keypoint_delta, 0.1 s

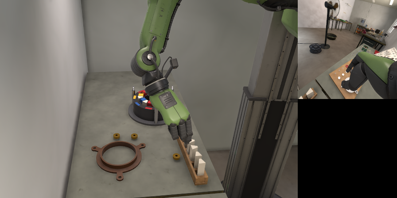R 99 464 601, 23 97 8, 43 -3 -90, 17, tips 15 24 124, 15 69 125, 6 44 74, -10 40 66. Base. Camera 725, 1 50 86, 100 -2 0

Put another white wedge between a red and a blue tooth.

R500499503502499495498499503t500500500i500499500m500500500r500500500 B445500499
